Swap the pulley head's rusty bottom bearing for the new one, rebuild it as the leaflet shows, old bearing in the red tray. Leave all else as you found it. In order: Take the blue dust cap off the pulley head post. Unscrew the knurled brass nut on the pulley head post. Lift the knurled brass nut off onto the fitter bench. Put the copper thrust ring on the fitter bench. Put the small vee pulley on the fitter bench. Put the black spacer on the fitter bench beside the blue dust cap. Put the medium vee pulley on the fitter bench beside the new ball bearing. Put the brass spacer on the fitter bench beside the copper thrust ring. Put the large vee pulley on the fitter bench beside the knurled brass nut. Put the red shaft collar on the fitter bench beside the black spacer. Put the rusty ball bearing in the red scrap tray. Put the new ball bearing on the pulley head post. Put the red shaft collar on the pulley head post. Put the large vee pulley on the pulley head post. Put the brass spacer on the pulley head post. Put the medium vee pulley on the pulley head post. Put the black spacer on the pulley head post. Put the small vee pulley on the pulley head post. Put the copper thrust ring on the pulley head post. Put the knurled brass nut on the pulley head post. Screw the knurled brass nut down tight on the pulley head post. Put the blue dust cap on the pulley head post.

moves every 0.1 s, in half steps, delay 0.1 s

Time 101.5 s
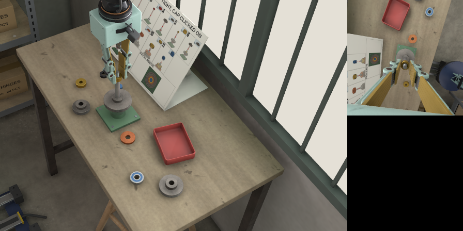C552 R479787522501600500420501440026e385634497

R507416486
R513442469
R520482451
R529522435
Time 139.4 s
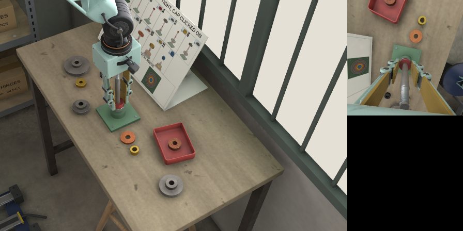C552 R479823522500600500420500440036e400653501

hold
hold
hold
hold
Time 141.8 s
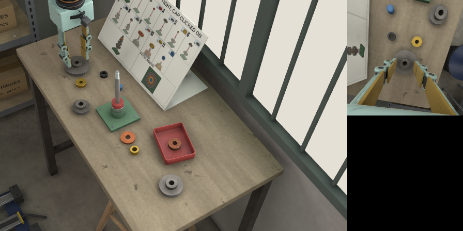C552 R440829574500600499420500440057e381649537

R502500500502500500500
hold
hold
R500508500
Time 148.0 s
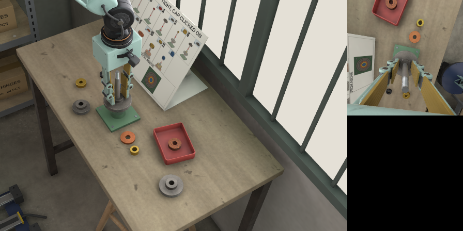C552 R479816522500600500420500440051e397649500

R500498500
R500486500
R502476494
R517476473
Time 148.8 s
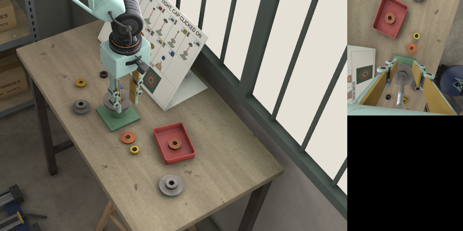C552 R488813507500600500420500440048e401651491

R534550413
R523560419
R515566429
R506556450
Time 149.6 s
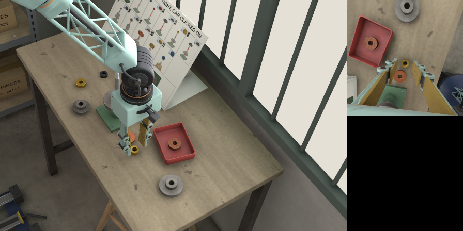C552 R495832486500600500420500440048e412663479

hold
R500512500
R500522500
R500526500
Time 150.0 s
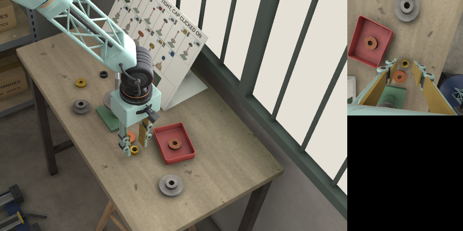C552 R494834486500600500420500440048e412665479

R500520500
R500510500
R500504500
hold
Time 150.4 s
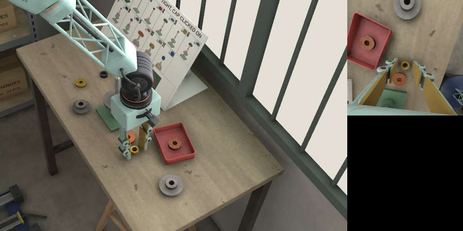C552 R494837486500600500420500440048e414666479

R500500500500500500460
R500500500500500500460
R500500500500500500460
hold
R500500500500500500462
hold
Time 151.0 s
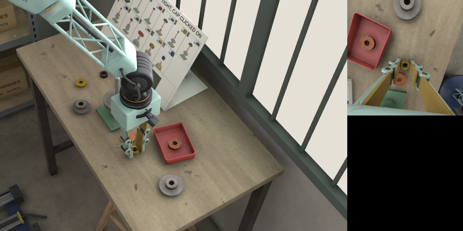C552 R494837486500600500420500440026e414666479

hold
hold
R500490500
R500472500
R498446502
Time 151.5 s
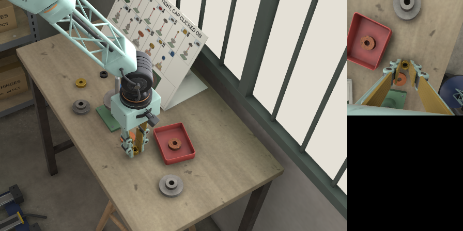C552 R495836486500600500420500440026e413666479

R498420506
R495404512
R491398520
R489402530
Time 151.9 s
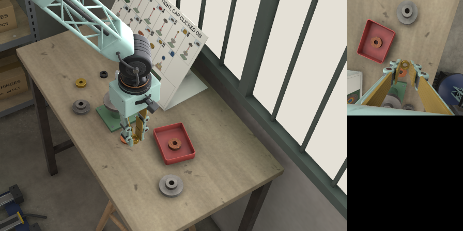C552 R494817488501600500420501440026e404652480

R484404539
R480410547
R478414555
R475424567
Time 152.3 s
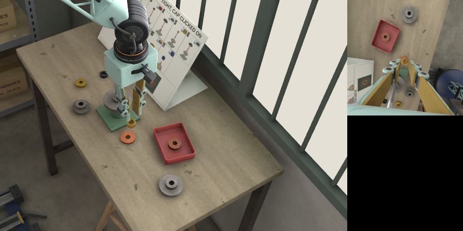C552 R490796497501600500420501440021e393640485

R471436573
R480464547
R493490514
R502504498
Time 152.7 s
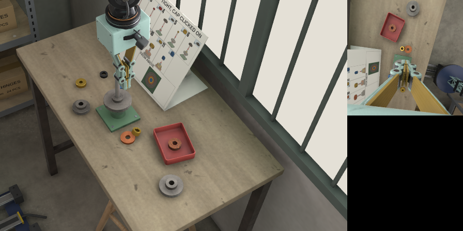C552 R485784508501600499420500440000e387635490

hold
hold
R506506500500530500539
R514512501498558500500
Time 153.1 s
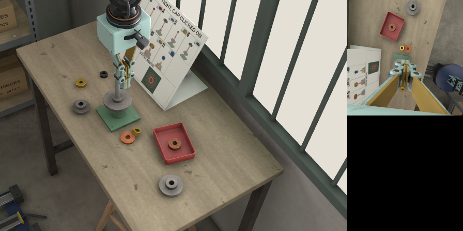C552 R485785508500600500418500443000e388636490

R522520501492562498500
R528526501486560495500
R534536503482560495500
R540546502478560499500
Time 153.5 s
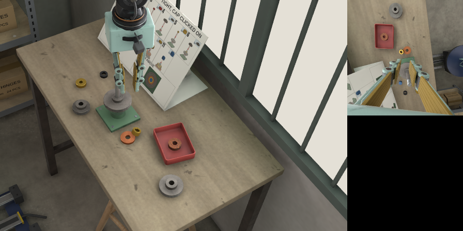C552 R490790508500600493401499487039e394643494

R540554502478562501500
R538560504478564503500
R532562501478564505500
R526564503480562507500
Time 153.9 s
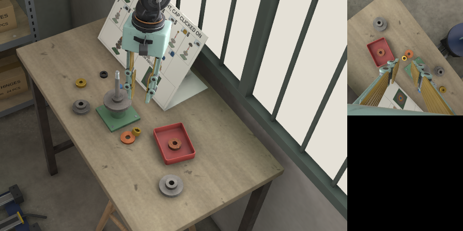C552 R498800509492598480404498530039e405659500

R518562501482560507500
R510562498484556509500
R504564498485554511500
R496566494489536512500
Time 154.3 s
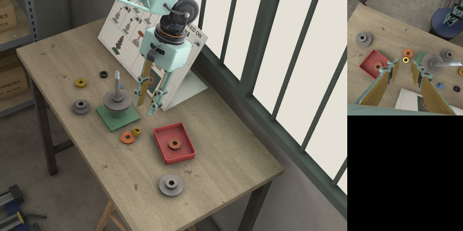C552 R502815509472593474432500573039e422692504

R489566487494512508500
R485554487
R486540489
R490524492
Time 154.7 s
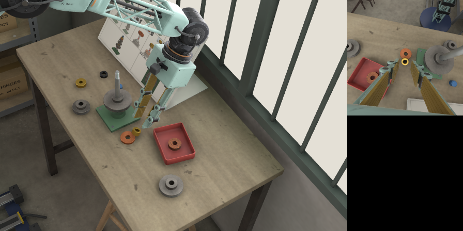C552 R500828507465590474441500580039e426701504

R494516496
R498508498
hold
hold
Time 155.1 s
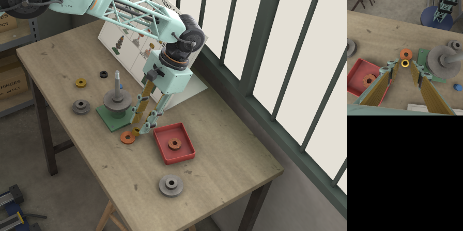C552 R499831506465590474440500580039e426701504

hold
R494512498
R490522494
R490524494
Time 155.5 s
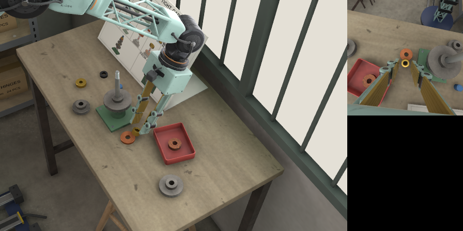C552 R498833506465590474440500580039e426701503

R492518496500500500461
R496510498
hold
hold
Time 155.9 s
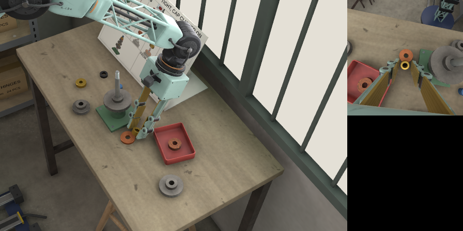C552 R497836505465590474440500580034e426702503

R500500500
hold
R500498500
R506486504
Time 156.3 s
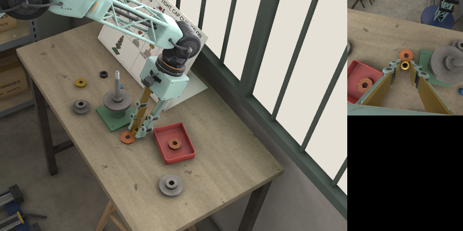C552 R497836505465590474440500580027e426701503

R512470509
R519444515
R523424517502500500500
R521408517506492494500
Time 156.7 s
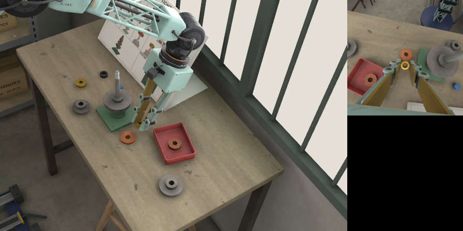C552 R501824508466590474440500580027e425699504

R514408511511480488500
R504412506515466485500
R500424504517454485500
R496426504517448487500
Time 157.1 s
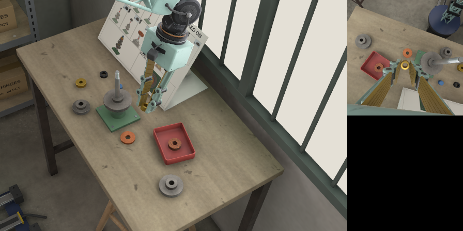C552 R502806509481596477422499563027e415675503

R490422506519444487500
R484418505522442489500
R478418511524440493500
R471426515524440497500
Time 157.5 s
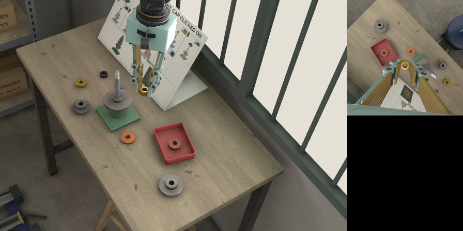C552 R499788511498599488402501522027e399650497

R459434524522438501500
R440444535516434503500
R430466543510430504500
R432494541504428504500
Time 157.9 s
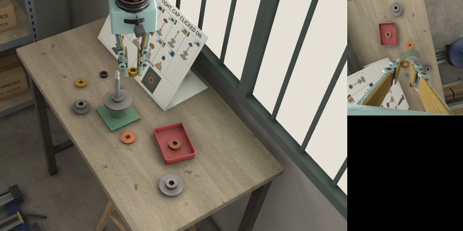C552 R487777518502600500404502471027e385634494

R449518530500438504500
R471530517500458504500
R490528508502478504500
hold
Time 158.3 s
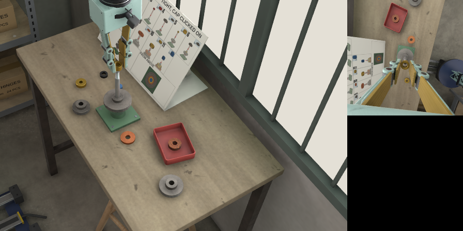C552 R479782522501600500420500440027e383633497

R500502500
R498498500500500500500
R500500500
R500502500
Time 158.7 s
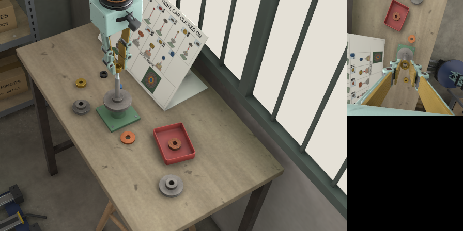C552 R479782522500600500420500440027e383633496

R500510500
R500518500
R500524500
R500532500
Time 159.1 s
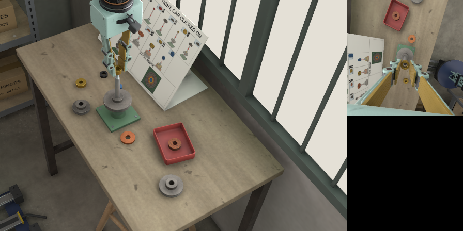C552 R479785522500600500420500440027e385635497

R500546500
R500564500
R500580500
R500586500
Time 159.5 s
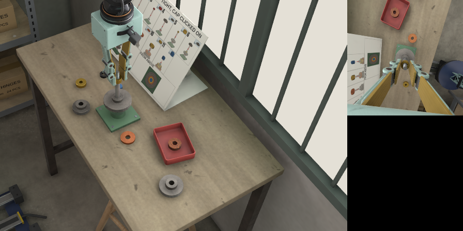C552 R479797522499600500420500440027e389639498

R500578500
R498556500
R500532500
R500514500
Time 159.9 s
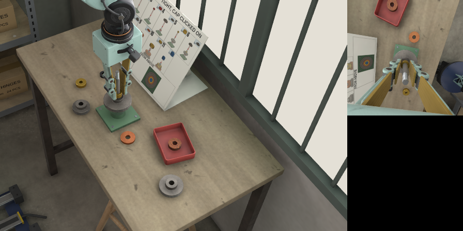C552 R479812522500600500420500440027e396647500

hold
hold
R498500500500500500516
hold
hold
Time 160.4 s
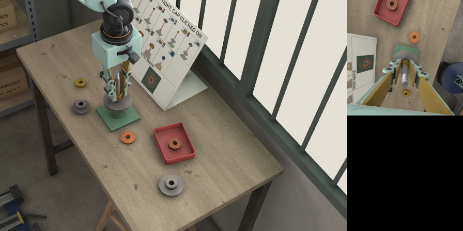C552 R479813522500600500420500440030e396647500

hold
hold
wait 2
R500488500
R502474498500500500513
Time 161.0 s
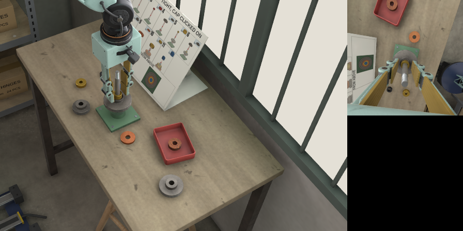C552 R479813522500600500420500440043e396647500

R511470484
R521478469
R534494445
R545504428
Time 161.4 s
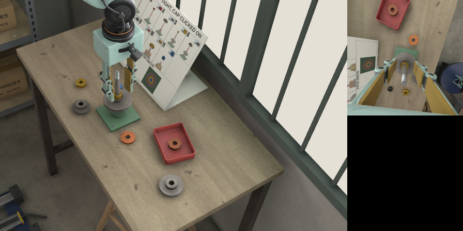C552 R481807519500600500420500440056e395645497

R554516418
R554520418
R554522418
R552526418
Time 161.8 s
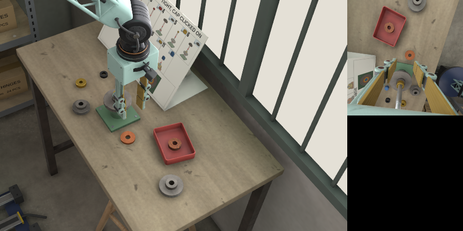C552 R494810500499600501420500440056e404654485

R551528420
R551528420
R551528422
R551530420
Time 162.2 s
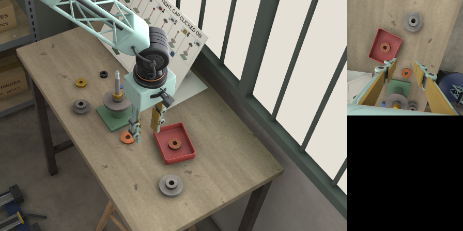C552 R505816482499600501420499440056e412664474

R549532420
R549532422
R549534426
R547534430
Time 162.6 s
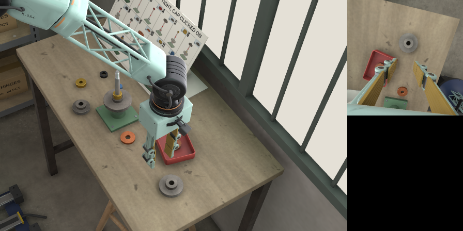C552 R517823465498600501420499440056e420676464

R536530448
R521520467
R511510486
hold
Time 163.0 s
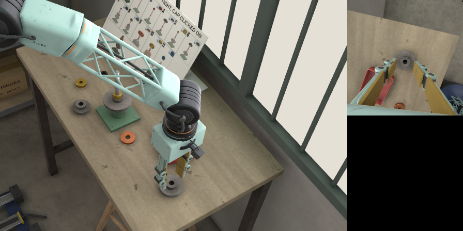C552 R523829455499600501420500440056e423684459

R500500502
hold
hold
R500508502
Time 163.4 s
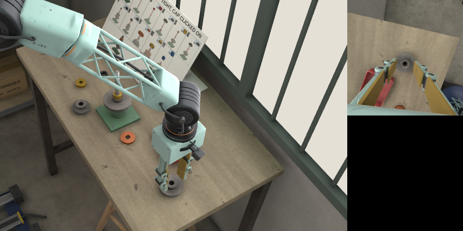C552 R523829454500600500420500440056e423683460

R500516502
R500522502
R500518500
R500512500
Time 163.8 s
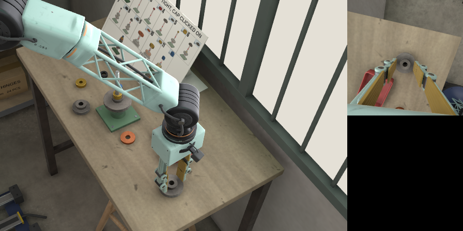C552 R523832455500600500420500440056e424685460

R500504500
hold
R500500500500500500460
R500500500500500500460
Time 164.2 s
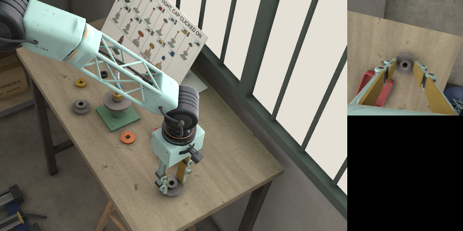C552 R523833455500600500420500440056e424685460

R500500500500500500460
R500500500500500500460
R500500500500500500460
hold
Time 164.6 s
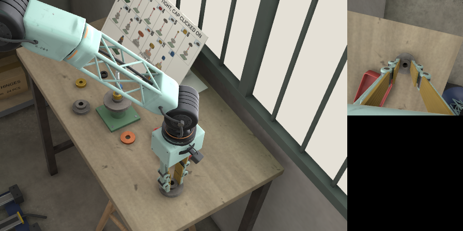C552 R523833455500600500420500440034e424685460

R500494500
R500478500
R496454508
R487430521
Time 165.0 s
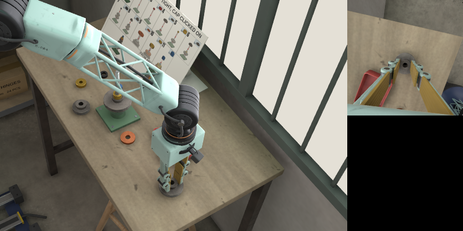C552 R523830455500600500420500440034e422682460

R476414537
R466414549
R464422556
R461430562
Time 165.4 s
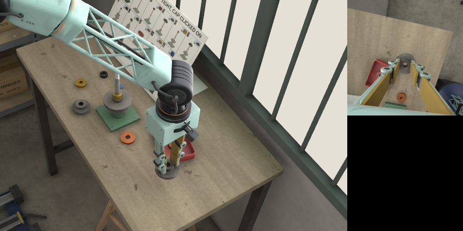C552 R517813464502600500420501440034e414666466

R457432566
R457434568
R457438570
R455442570
